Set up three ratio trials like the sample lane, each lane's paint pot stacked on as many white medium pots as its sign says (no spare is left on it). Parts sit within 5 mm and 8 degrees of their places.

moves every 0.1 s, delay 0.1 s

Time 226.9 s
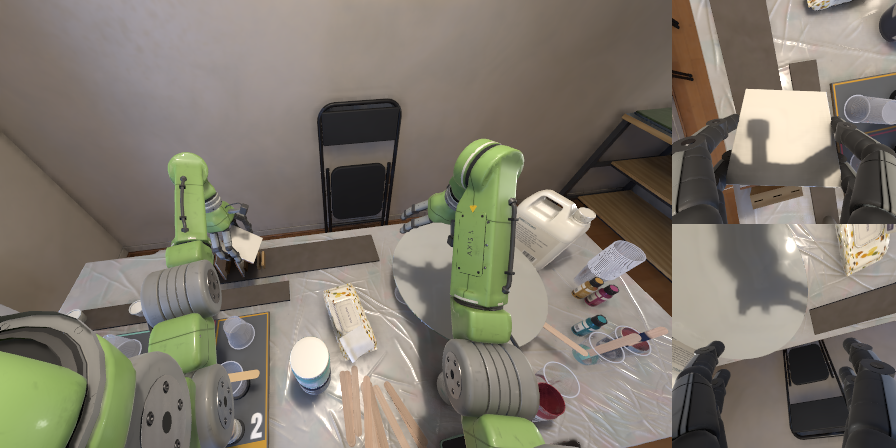C549 R561619352503594534401498514126t518426647i518574647m482574647r482426647e554604268 L428653364523597489495489401095t518557647i518446647m482457647r482545646e437598297

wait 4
L501499499
hold
hold
L501499498
hold
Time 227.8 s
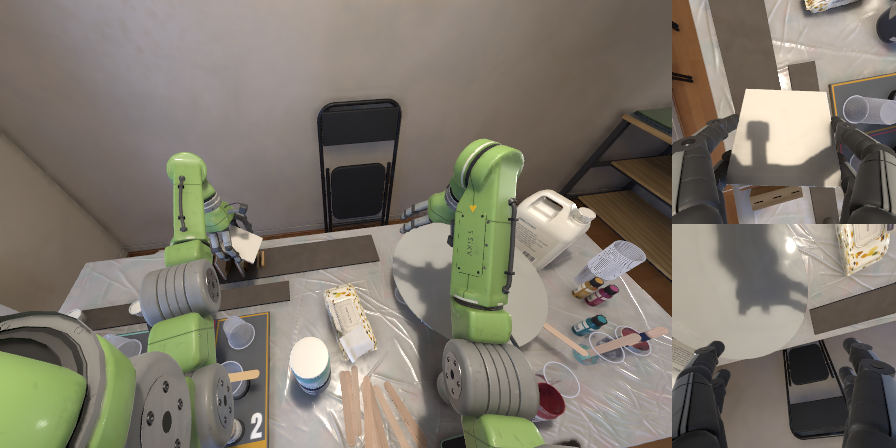C549 R560619352503594534401498514126t518426647i518574647m482574647r482426647e553604268 L427653363523597488495489401095t518557647i518446647m482457647r482545646e437598297

hold
B495506507
B486516519
B475527533
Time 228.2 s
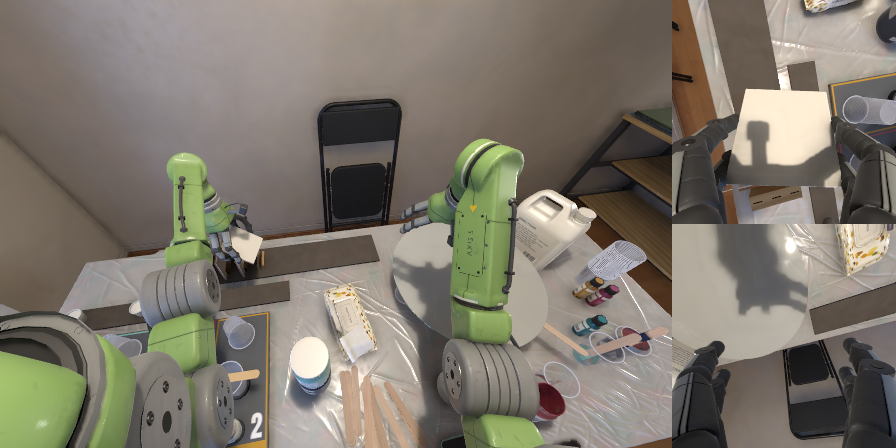C549 R560620352503594534401498514126t518426647i518574647m482574647r482426647e550604266 L427653363522597488495489401095t518557647i518446647m482457647r482545646e433598294

B466535544
B459542552
B457545555
B457545555
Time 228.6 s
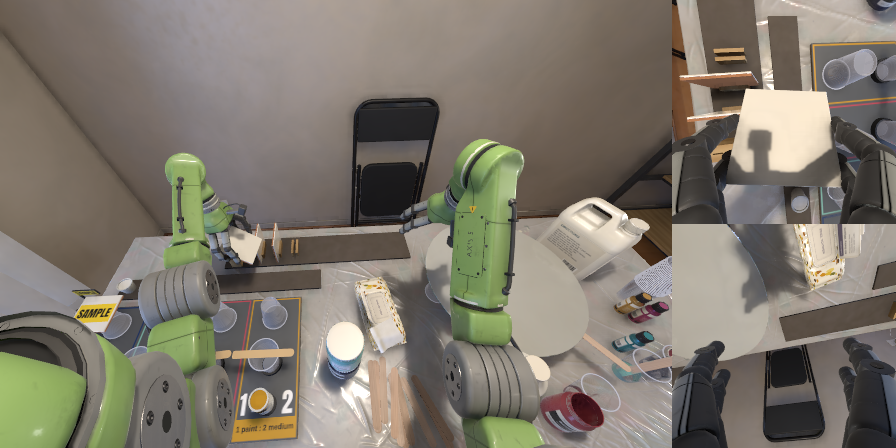C549 R560619351503594534401498514126t518426647i518574647m482574647r482426647e552604266 L427653362523597488495489401095t518557647i518446647m482457647r482545646e436598295

B461541551
L505499501500500500500 B467534544
B476525532
B486514519
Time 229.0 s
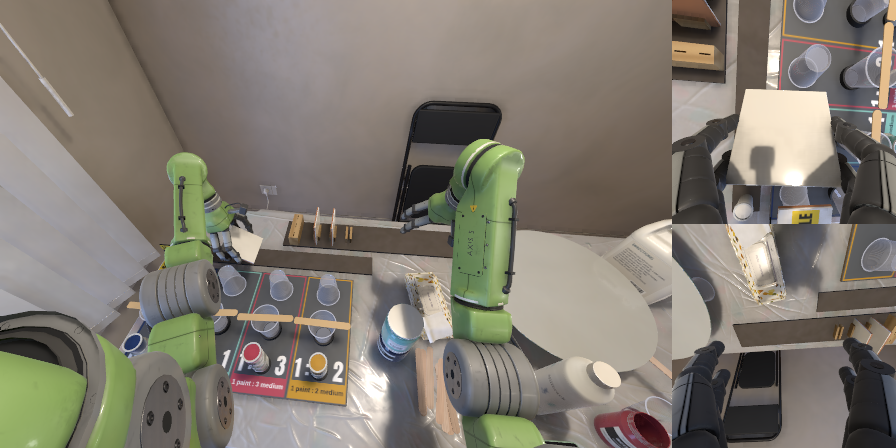C549 R561619353504594534401499514126t518426647i518574647m482574647r482426647e556604268 L429653364524596489495489401095t518557647i518446647m482457647r482545646e439598298

hold
hold
L503499501
hold
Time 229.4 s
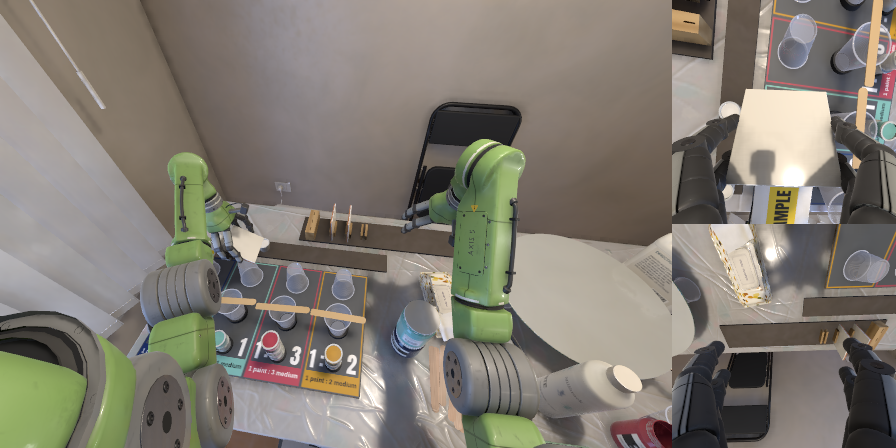C549 R561619353503594534401498514126t518426647i518574647m482574647r482426647e554604268 L428653364523597488495489401095t518557647i518446647m482457647r482545646e437598298

hold
hold
hold
hold
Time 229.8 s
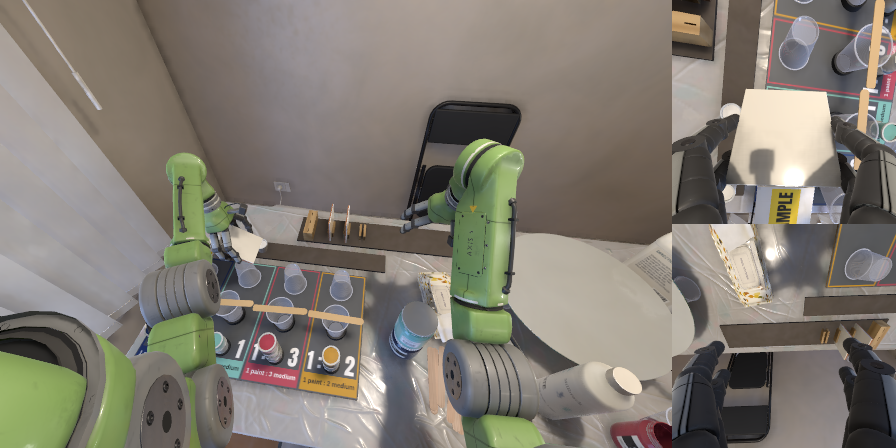C549 R561619352503594534401498514126t518426647i518574647m482574647r482426647e554604268 L428653363524597488495489401095t518557647i518446647m482457647r482545646e437598297

hold
hold
L500501498500500498500
L499504496501501494500
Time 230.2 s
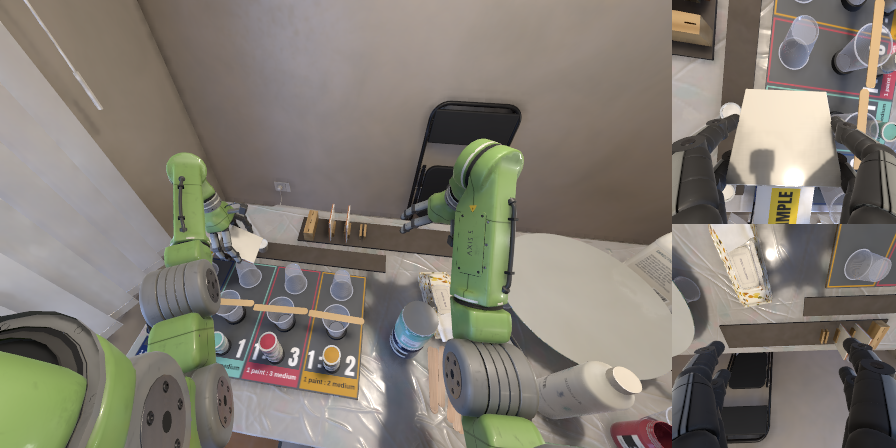C549 R560619352503594534401498514126t518426647i518574647m482574647r482426647e553604268 L427653363523597488495489401095t518557647i518446647m482457647r482545646e437598297

L497508494501501490500
L497511493501502486500
L497513493501502483500e484507502
L497513493502502483500
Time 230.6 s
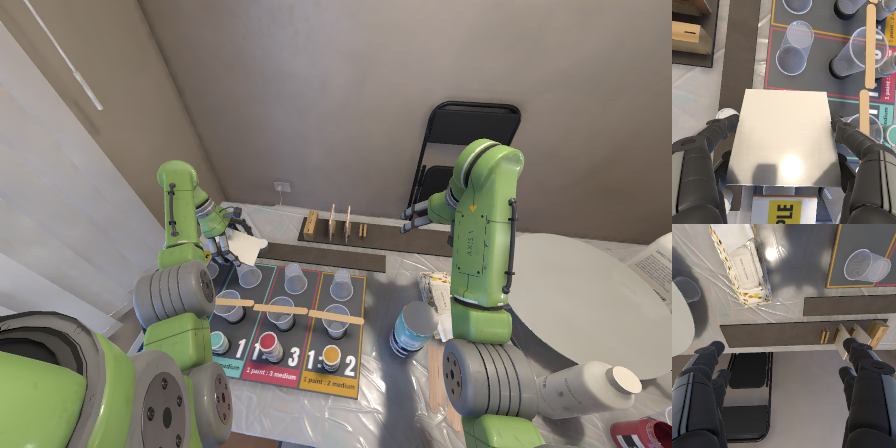C549 R560619352503594534401498514126t518426647i518574647m482574647r482426647e554604268 L427657362538592489491491401095t518557647i518446647m482457647r482545646e432600297

L497514492502502483500
L497513493502502483500
L498514493502501483500
L498513494502501485500
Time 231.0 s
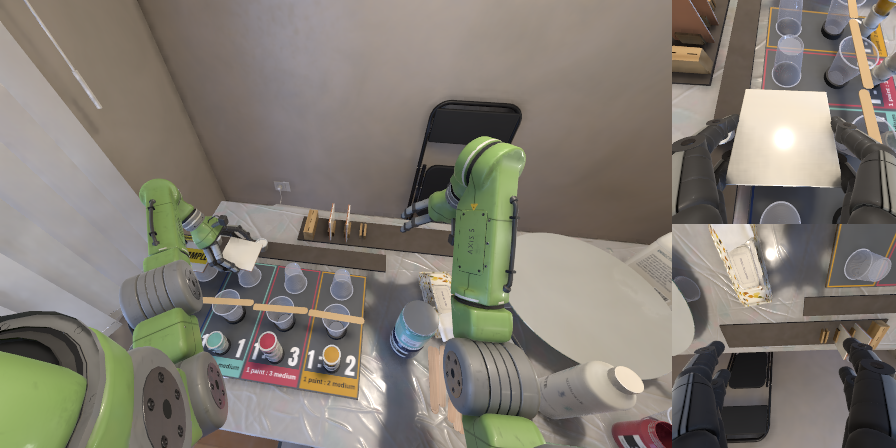C549 R560618352503594534401498514126t518426647i518574647m482574647r482426647e554604268 L426662359559580489487496401095t518557647i518446647m482457647r482545646e425601298

L499513495502501489500t500490501i500522500m500508501r500488501
L500510497501501493500
L501505498
L501500499
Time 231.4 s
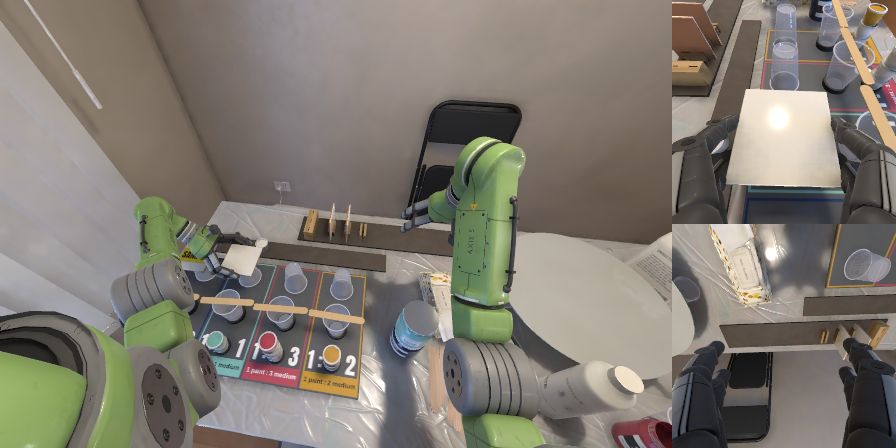C549 R561618352503594534401498514126t518426647i518574647m482574647r482426647e554604268 L426667358570571490486500401095t518557647i518446647m482456647r482545647e421603300

hold
hold
L501502499500499501500
L501505500499499501500
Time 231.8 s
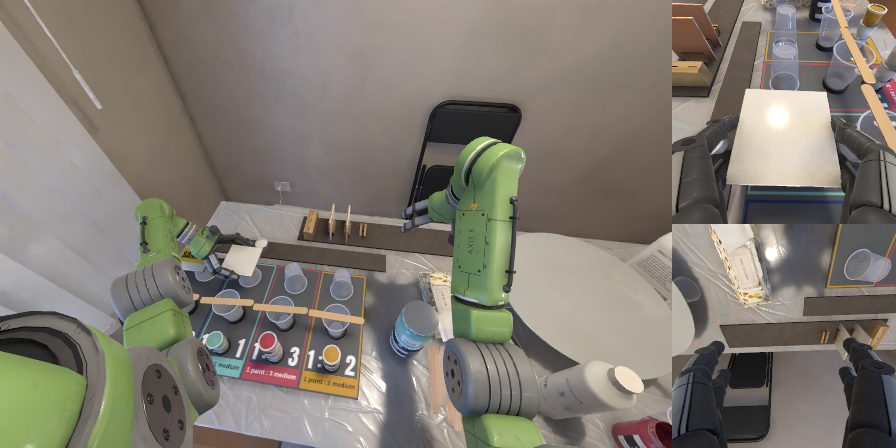C549 R561618352503594534401498514126t518426647i518574647m482574647r482426647e554604268 L426667358570571490486500401095t518557647i518446647m482456647r482546647e421603300

Re500499501 L501507499e500510501
L501505500
L501503499
hold
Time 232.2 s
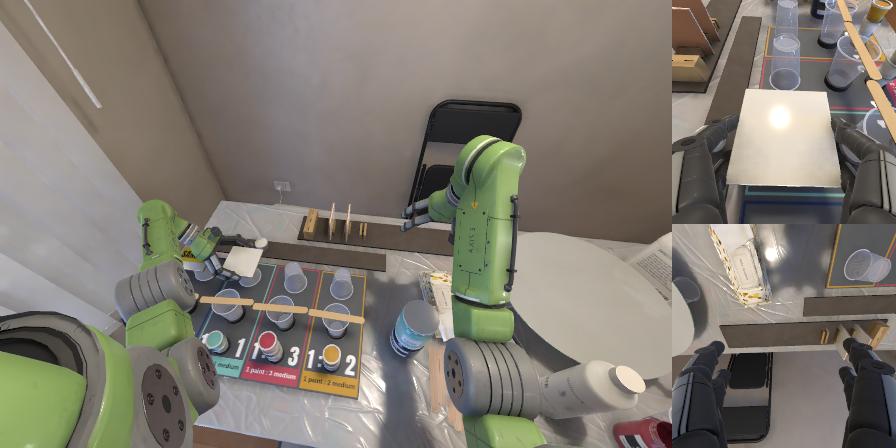C549 R560617352503594534401498514126t518426647i518574647m482574647r482426647e554602268 L426669358570571490486499401095t518557647i518446647m482456647r482546647e421605300

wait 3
Lt500494501i500516500m500507500r500490500
Lt500498500i500505500m500502500r500497500
Lt500501500i500499500m500499500r500501500
Lt500501500i500499500m500499500
Lt500502500i500499500m500499500r500501500
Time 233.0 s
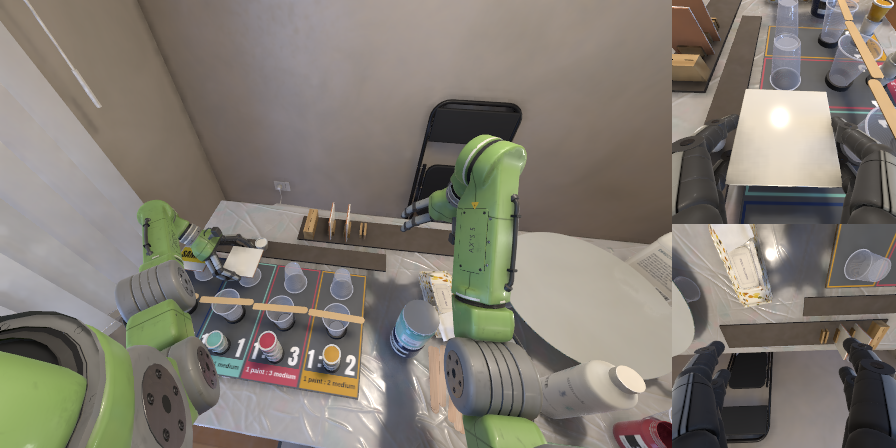C549 R561617352503594534401498514126t518426647i518574647m482574647r482426647e554603268 L426669358570571490486499401098t518558647i518444647m482454647r482548646e421605300

Lt500502500i500498500m500498500r500501500
Lt500504499i500494500m500493500r500507500
Lt500507499i500489500m500482499r500516500
Lt500509500i500487500m500478499r500520500
Lt500504500i500492500m500486499r500512500
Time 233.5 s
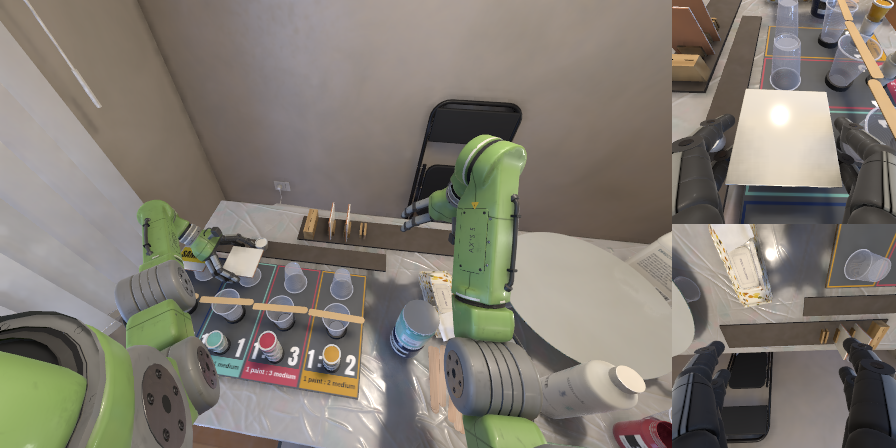C549 R560617352503594534401498514126t518426647i518574647m482574647r482426647e554603268 L426669358570571490486499401114t518565647i518435647m482441647r482560647e421605300

Li500499500m500496500r500504500
Li500503500r500499500
L500498499i500503500
L495493499
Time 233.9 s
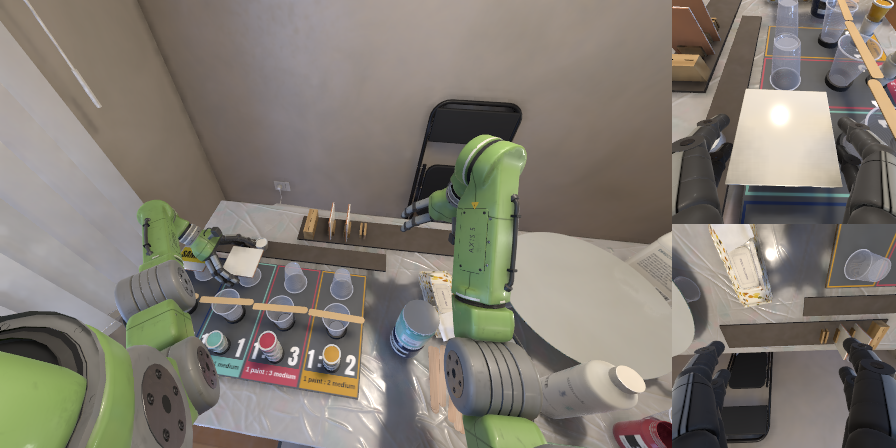C549 R560617352503594534401498514126t518426647i518574647m482574647r482426647e554603268 L426669358570571490486499401119t518567647i518433647m482433647r482567647e421605300

L489487500
L481478502
L477474502500500501500
L484475503501500505500
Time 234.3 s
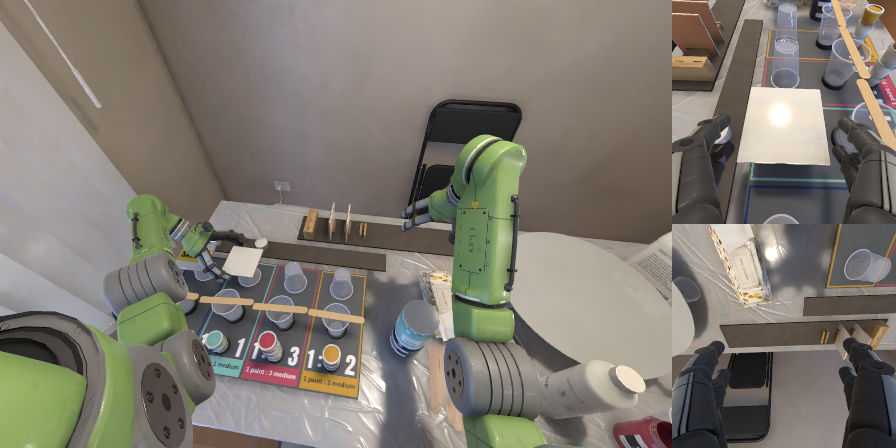C549 R560617352503594534401498514126t518426647i518574647m482574647r482426647e554603268 L420663359570571490486499401118t518567647i518433647m482433647r482567647e418601302

L496480504501500509500
L508485506502500514500
L515489509503500517500
L518492509503500519500
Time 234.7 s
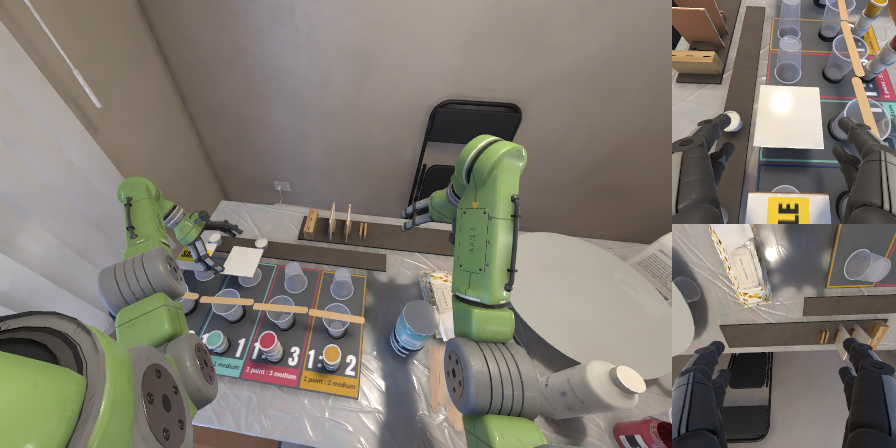C549 R561617352503594534401498514126t518426647i518574647m482574647r482426647e554603268 L420656362556583492487500401118t518567647i518433647m482433647r482567647e423597300

L517494509502500519500
L516495509502500519500
L516496509503500518500
L517496509503500518500
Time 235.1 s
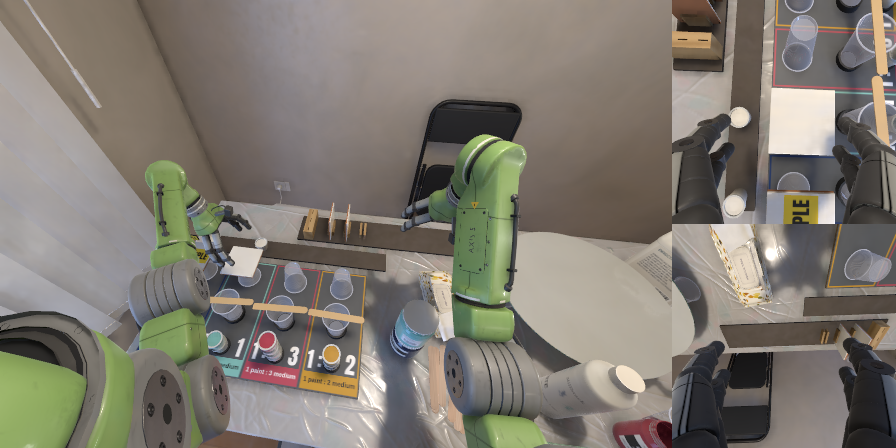C549 R560617352503594534401498514126t518426647i518574647m482574647r482426647e553603268 L424654366534594495487499401118t518567647i518433647m482433647r482567647e431600298

L517496509503500519500
L517496509503501519500
L517497509503501519500
L517498509502500519500
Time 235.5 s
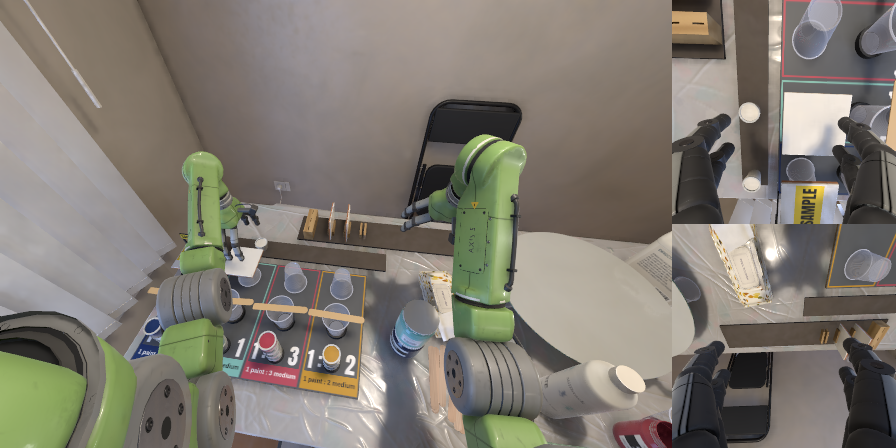C549 R560617352503594534401498514126t518426647i518574647m482574647r482426647e553603268 L430653370508600499487500401118t518567647i518433647m482433647r482567647e441603297

L517499509502500518500
L517499509503500518500
L517500509503500517500
L513501506502500514500
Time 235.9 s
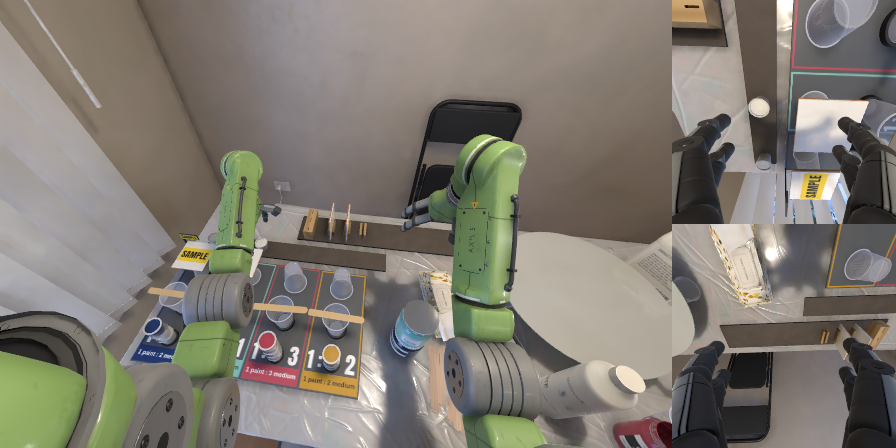C549 R560617352503594534401498514126t518426647i518574647m482574647r482426647e553603268 L436653374482598502487500401118t518567647i518433647m482433647r482567647e450606297

L508502504502500509500
L504501501501500505500
hold
L500499499
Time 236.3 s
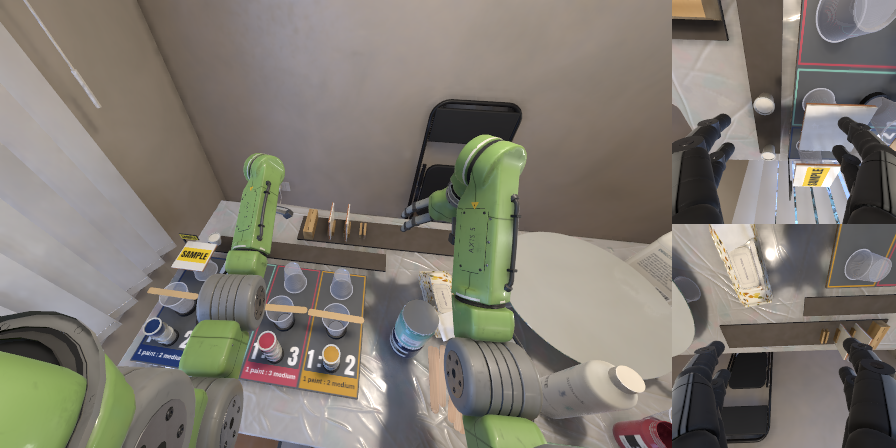C549 R560617352503594534401498514126t518426647i518574647m482574647r482426647e553603268 L439654376471596504487500401118t518567647i518433647m482433647r482567647e455608298

hold
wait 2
B501498500
B505490500
B512479500
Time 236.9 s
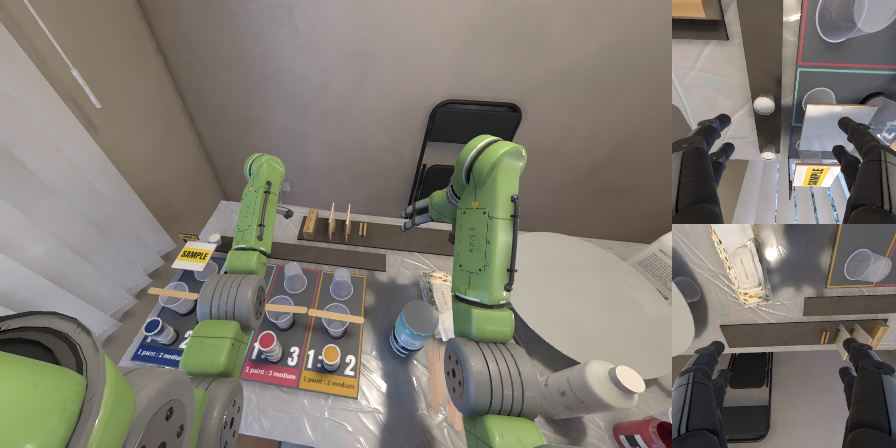C549 R561617352503594534401498514126t518426647i518574647m482574647r482426647e555603268 L439654376471596504487500401118t518567647i518433647m482433647r482567647e456608299

B518467500
B523457500
B527449500
B530443500
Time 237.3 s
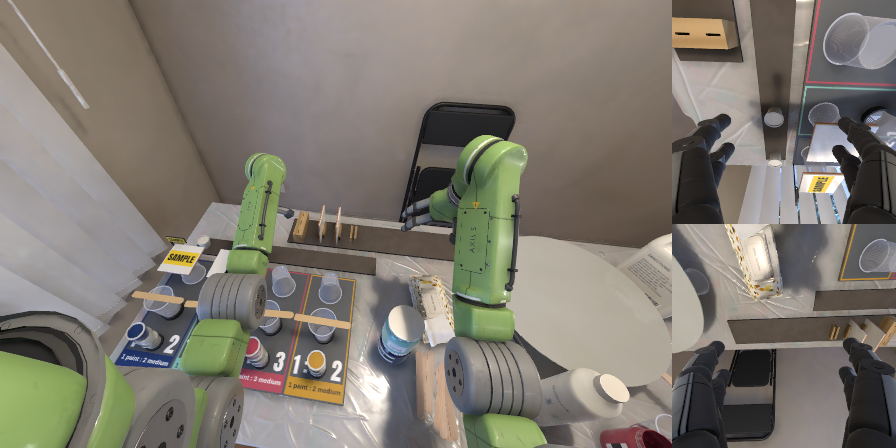C549 R561618353503594534401498514126t518426647i518574647m482574647r482426647e558603269 L440654377471596504487500401118t518567647i518433647m482433647r482567647e459608300

B532440500
B532441500
B531443500
B529447500
